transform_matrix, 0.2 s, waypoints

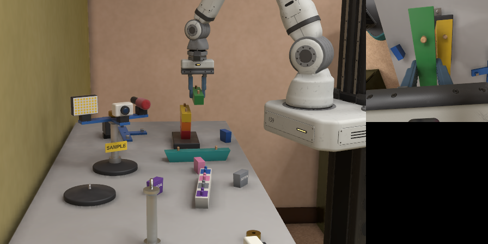R 287 -330 176, 0 0 -100, 92 -38 0, 31. Base. Camera 1187 1431 533, -42 -88 -22, -90 43 0
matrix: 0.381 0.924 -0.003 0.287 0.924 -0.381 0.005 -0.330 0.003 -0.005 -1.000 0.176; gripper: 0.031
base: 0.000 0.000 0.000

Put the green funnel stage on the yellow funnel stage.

matrix: 0.383 0.924 -0.003 0.294 0.924 -0.383 0.005 -0.335 0.003 -0.004 -1.000 0.176; gripper: 0.000
